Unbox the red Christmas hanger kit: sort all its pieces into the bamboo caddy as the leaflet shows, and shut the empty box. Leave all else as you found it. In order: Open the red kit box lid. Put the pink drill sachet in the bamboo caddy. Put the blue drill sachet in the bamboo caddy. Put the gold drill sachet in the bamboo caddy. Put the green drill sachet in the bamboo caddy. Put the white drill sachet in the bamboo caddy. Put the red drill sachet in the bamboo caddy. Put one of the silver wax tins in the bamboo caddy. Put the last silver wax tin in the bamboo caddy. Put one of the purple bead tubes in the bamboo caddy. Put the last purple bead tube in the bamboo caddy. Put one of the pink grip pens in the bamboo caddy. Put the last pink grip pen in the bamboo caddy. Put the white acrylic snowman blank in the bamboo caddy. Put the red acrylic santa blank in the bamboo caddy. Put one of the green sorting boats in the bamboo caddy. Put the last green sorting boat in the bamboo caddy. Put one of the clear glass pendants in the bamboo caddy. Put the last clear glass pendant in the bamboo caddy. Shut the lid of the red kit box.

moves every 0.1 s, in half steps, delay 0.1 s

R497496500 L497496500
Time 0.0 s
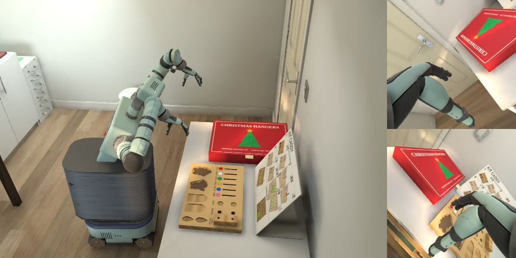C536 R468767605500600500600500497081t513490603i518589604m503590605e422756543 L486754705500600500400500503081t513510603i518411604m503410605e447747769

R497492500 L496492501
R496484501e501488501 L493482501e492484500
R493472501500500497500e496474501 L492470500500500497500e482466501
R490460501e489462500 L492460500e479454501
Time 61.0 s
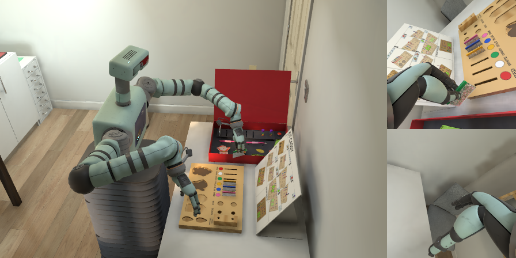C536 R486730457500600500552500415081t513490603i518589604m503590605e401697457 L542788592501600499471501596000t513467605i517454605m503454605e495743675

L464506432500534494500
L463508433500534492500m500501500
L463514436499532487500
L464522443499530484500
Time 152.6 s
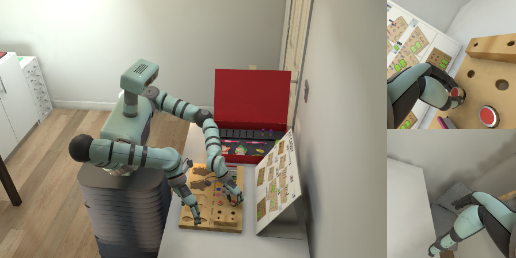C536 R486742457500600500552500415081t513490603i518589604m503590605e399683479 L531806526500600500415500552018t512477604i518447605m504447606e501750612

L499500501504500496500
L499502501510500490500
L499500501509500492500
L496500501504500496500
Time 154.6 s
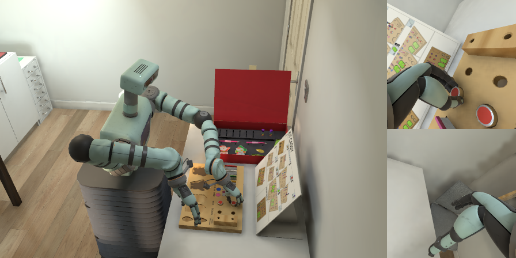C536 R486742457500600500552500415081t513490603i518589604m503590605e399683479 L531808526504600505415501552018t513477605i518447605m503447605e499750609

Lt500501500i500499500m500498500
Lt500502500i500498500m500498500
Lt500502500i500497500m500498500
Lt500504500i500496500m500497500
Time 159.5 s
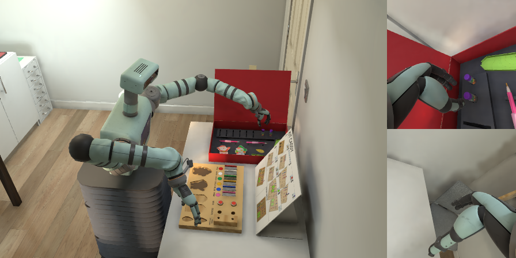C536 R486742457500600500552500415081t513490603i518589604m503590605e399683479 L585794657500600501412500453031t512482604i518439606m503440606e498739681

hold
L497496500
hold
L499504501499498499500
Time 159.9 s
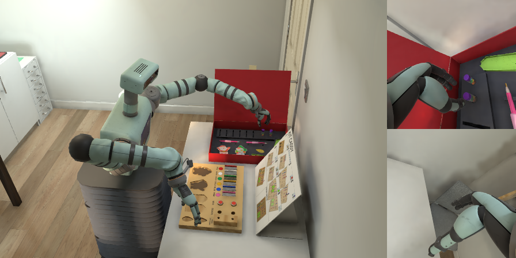C536 R486742457500600500552500415081t513490603i518589604m503590605e399683479 L585794656500600501412500453031t512482604i518439606m503440606e499739681

L499518501e503504494
L499528501
L500532500499500499500
L499532501
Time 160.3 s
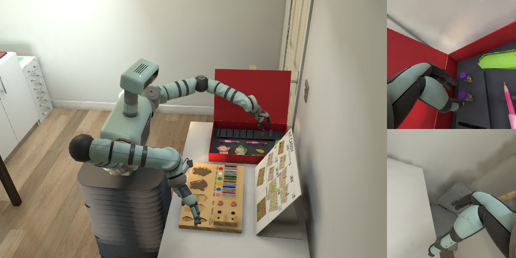C536 R486742457500600500552500415081t513490603i518589604m503590605e399683479 L585799656500600500412500452031t512482604i518439606m503440606e499740681

L497528500
L497520500
hold
hold
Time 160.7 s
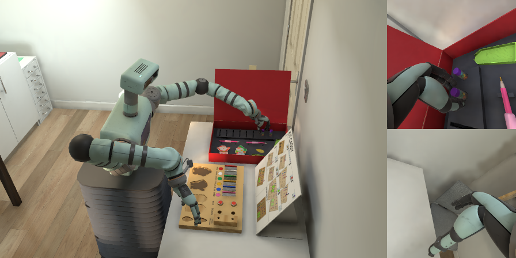C536 R486742457500600500552500415081t513490603i518589604m503590605e399683479 L585805656500600499412500452031t512482604i518439606m503440606e499743680

Lt500497500i499503500m500504500
Lt500495500i499506500m500506500
Lt500495500i500506500m500506500
Lt500495500i500506500m500506500
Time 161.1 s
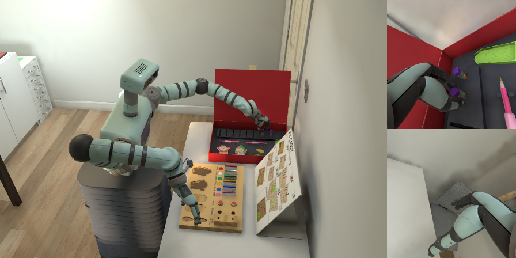C536 R486742457500600500552500415081t513490603i518589604m503590605e399683479 L585805656501600500412500452023t513479604i517443606m503444606e499743680

Lt500496500i500506500m500506500
Lt500496500i500506500m500506500
Lt500496500i500506500m500506499
Lt500495500i500506499m500506499
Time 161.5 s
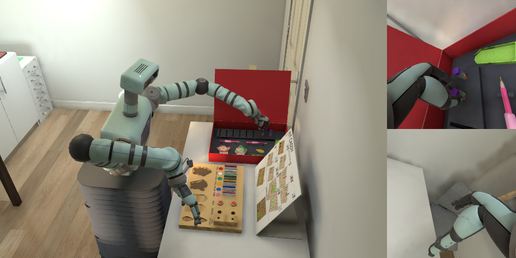C536 R486742457500600500552500415081t513490603i518589604m503590605e399683479 L585805656501600500412500452012t513475605i518450606m503451606e499743680

Lt500498499i500503499m500502499
Lt500494498i500504498
Lt501489497i500506498m501502499
Lt501489497m501503499
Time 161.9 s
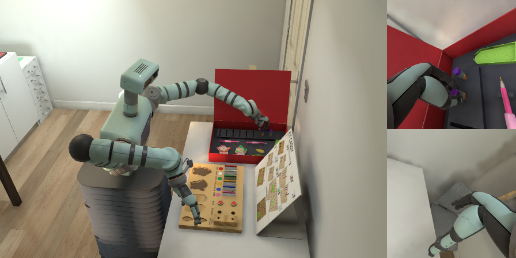C536 R486742457500600500552500415081t513490603i518589604m503590605e399683479 L585805656501600500412500452010t513474605i518452605m503452606e499743680

Lt501489497i499507498m500504498
Lt501490497
hold
hold
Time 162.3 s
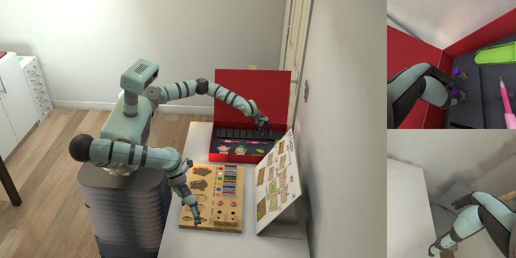C536 R486742457500600500552500415081t513490603i518589604m503590605e399683479 L585805656501600500412500452009t513473604i518452606m503452605e499743680

L499472501
L497446500
L492424489500504500500
L483414474500508500500
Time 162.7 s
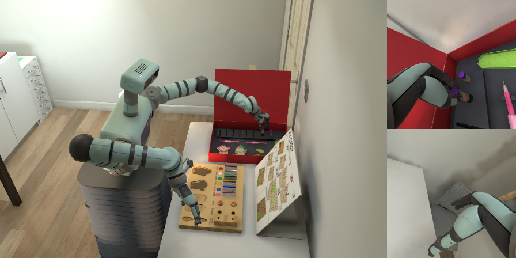C536 R486742457500600500552500415081t513490603i518589604m503590605e399683479 L585799656501600500412500452009t513473604i518452606m503453605e499741681

L471432447500516500500
L460460422500526500500
L453480409500530503500e503486494
L451490406500530503500e506488489
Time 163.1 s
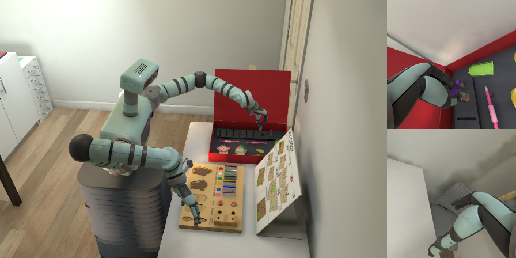C536 R486742457500600500552500415081t513490603i518589604m503590605e399683479 L578785642501600500406501466009t513473604i518452606m503453605e498734683

L449492404499530501500
L449494404499532501500
L449498404500532500500
L452498404500532500500
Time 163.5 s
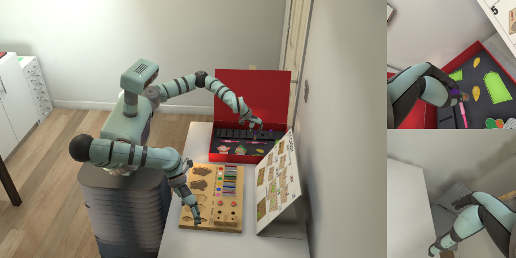C536 R486742457500600500552500415081t513490603i518589604m503590605e399683479 L567784621500600500401500490009t513473604i518452606m503453605e499732680

L452496404499530501500
L451496406499530501500
L451498406499532501500
L451500406499532501500
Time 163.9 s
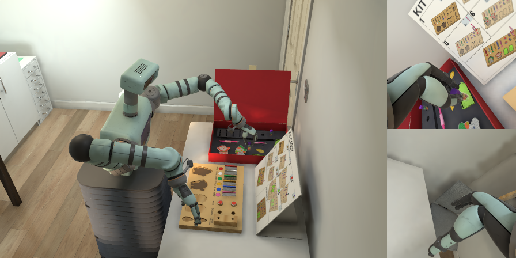C536 R486742457500600500552500415081t513490603i518589604m503590605e399683479 L558784602500600500401500510009t513473604i518452606m503453605e503734673

L449500407500530500500
L449500407499530499500e516504445
L452500407497530500500
L452500407499530501500
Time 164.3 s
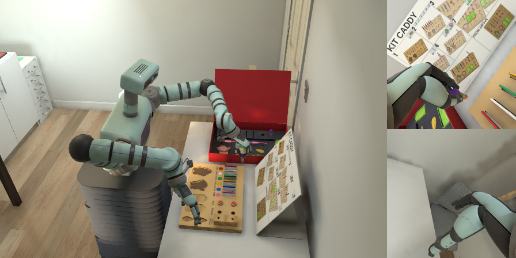C536 R486742457500600500552500415081t513490603i518589604m503590605e399683479 L546785578500600500407500537009t513473604i518452606m503453605e507735661

L452500407500532500500
L449502407500532500500
L449502407499530501500
L452502407497530500500
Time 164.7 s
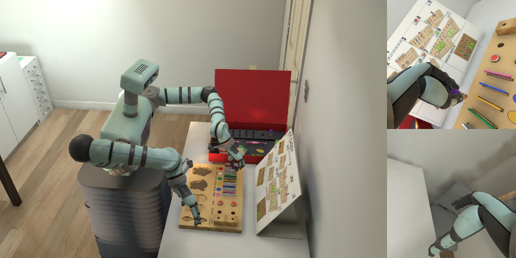C536 R486742457500600500552500415081t513490603i518589604m503590605e399683479 L536786559500600501417499555009t513473604i518452606m503453605e509737647

L452504407499530499500
L451506409499530499500
L451508409497530500500
L453510409497530500500
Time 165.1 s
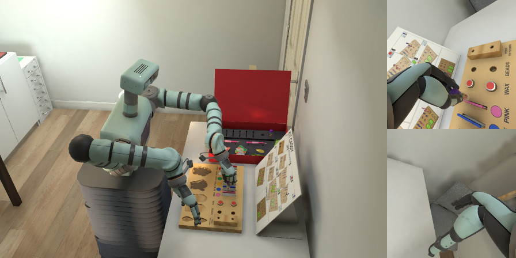C536 R486742457500600500552500415081t513490603i518589604m503590605e399683479 L524787535500600501434499575009t513473604i518452606m503453605e508740630

L456518414500530500500
L462528423499526499500
L475538451499516499500
L489540483499506499500
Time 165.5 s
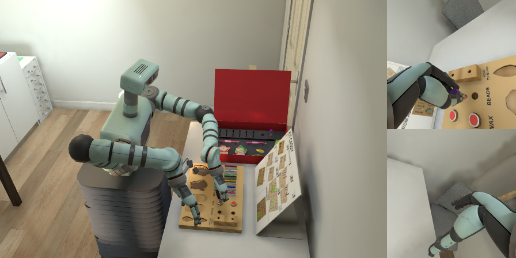C536 R486742457500600500552500415081t513490603i518589604m503590605e399683479 L515793517500600501451499587009t513473604i518452606m503453605e502745613

L496524499497502500500
hold
L499498504
hold
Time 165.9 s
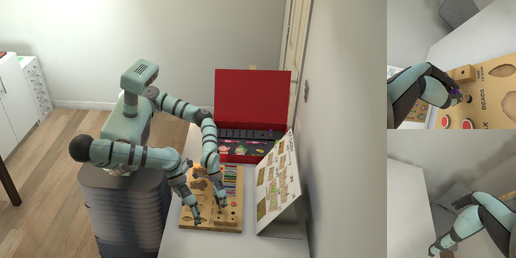C536 R486742457500600500552500415081t513490603i518589604m503590605e399683479 L515798515500600500453500588009t513473604i518452606m503453605e500749610

hold
Li499508497m501503499
hold
L500496506
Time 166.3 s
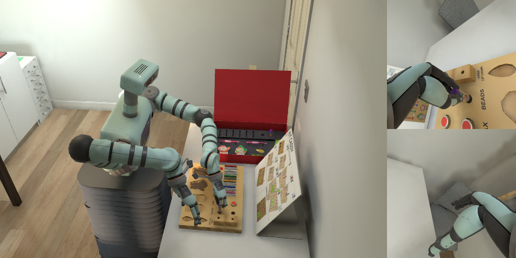C536 R486742457500600500552500415081t513490603i518589604m503590605e399683479 L515798515500600500453500588009t513473604i517452606m503452606e500749610

hold
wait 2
L497498503
L496502501
L497506503
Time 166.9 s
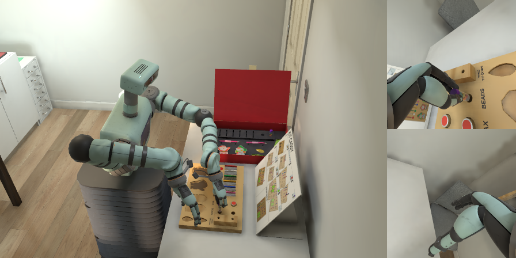C536 R486742457500600500552500415081t513490603i518589604m503590605e399683479 L515798516500600500453500588009t513473604i517452606m504452606e500749611

L497508503
L499510501
L499512501
L497514503
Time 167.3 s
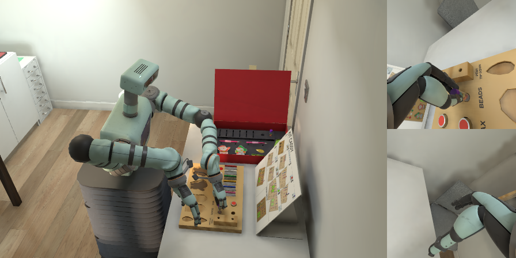C536 R486742457500600500552500415081t513490603i518589604m503590605e399683479 L515801516500600500452500588009t513473604i517452606m504452606e500750610

L497512503
L497506503
hold
L500498503
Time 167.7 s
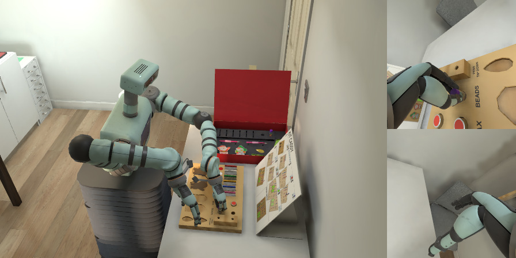C536 R486742457500600500552500415081t513490603i518589604m503590605e399683479 L515804516500600500453500588009t513473604i517452606m504452606e500752610

hold
Lt500492498i500506498m500502499
L497494503t500497500i500502500m500501500
Lt500501500i500499500m500499500
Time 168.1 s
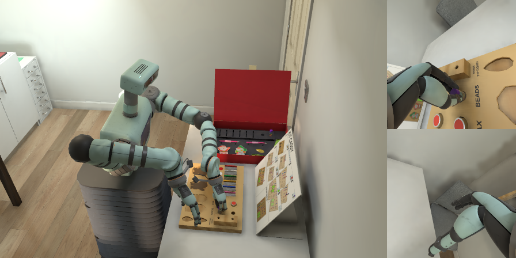C536 R486742457500600500552500415081t513490603i518589604m503590605e399683479 L515804516500600500453500588009t513474604i517452606m504452606e500752610

L499494501t500501500i500499500m500499500
L499492501t500502500i500498500m500498500
L497486503t500502500i500497500m500497500e500486497
L499478504t500503500i499496500m500496500e503482497
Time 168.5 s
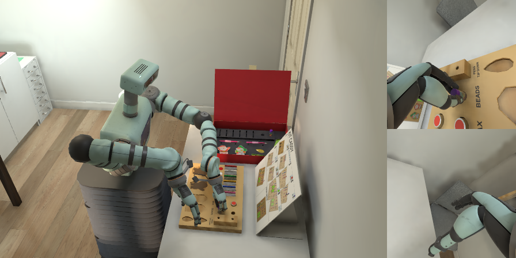C536 R486742457500600500552500415081t513490603i518589604m503590605e399683479 L515804516500600500452500588012t512475605i517450606m504451606e500752610

L501462507t500502500i500495500m500495500
L505450517500496500500t501499499i500498499m500497499
L522452546499490499500t501504499i501494499m500493499
L538462574496486499500i500494500
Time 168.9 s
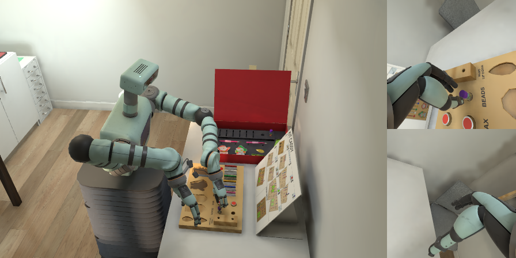C536 R486742457500600500552500415081t513490603i518589604m503590605e399683479 L516796517500600500451500587019t512478605i517446606m503446606e501747612

L549474591496482499500t500504500m500495500
L552482597497480497500
L552488597497480497500i500499500
L551490596497480497500
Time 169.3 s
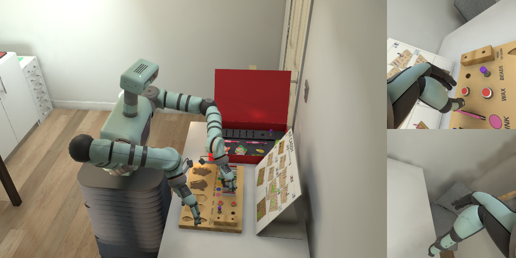C536 R486742457500600500552500415081t513490603i518589604m503590605e399683479 L526790535502600497440504580029t513481604i517440606m503440605e507744630

L551492596497478497500
L554492596497478497500
L554492596497480497500
L551492596499480496500e490492573
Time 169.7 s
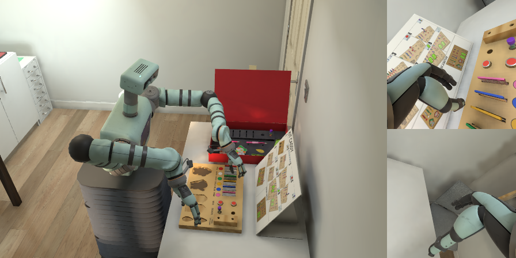C536 R486742457500600500552500415081t513490603i518589604m503590605e399683479 L537789554505600495430507571030t513482604i517440606m503440605e508744649

L551494596499480496500e488492568
L551494596496480496500e485496565
L551494596496480496500
L552494594499480496500
